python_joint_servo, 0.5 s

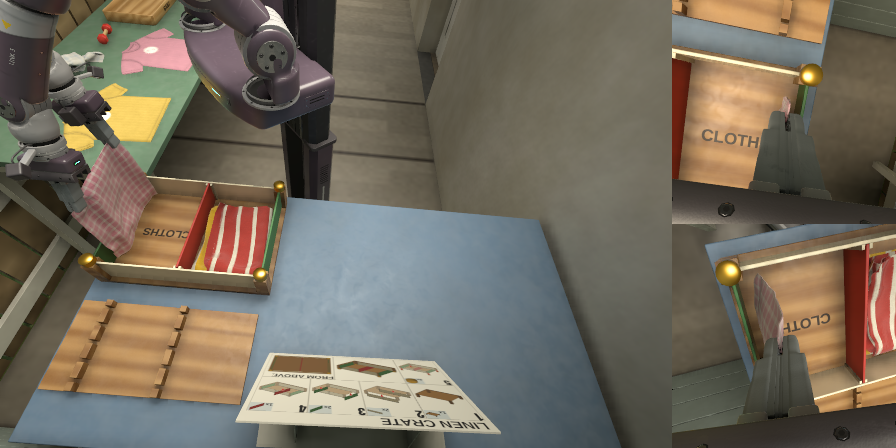R joints -20 37 15 99 19 34 -48, 417 -18 1074, -12 16 -98, -76 62 19, 2. L joints -14 37 29 78 -32 32 -89, 534 131 1062, 20 23 -95, 77 -64 0, 2. Torso joints 895. Base. Camera 343 782 1644, -37 -42 -83, -81 59 6
right.servo_j([-0.343, 0.652, 0.262, 1.721, 0.339, 0.594, -0.834])
right.gripper.move(0.002)
left.servo_j([-0.252, 0.653, 0.512, 1.354, -0.552, 0.552, -1.545])
left.gripper.move(0.002)
torso.move(0.895)
base.move(0.000, 0.000, 0.000)

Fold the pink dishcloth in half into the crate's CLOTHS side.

right.servo_j([-0.336, 0.686, 0.277, 1.701, 0.353, 0.566, -0.857])
right.gripper.move(0.000)
left.servo_j([-0.255, 0.693, 0.522, 1.326, -0.573, 0.532, -1.519])
left.gripper.move(0.000)
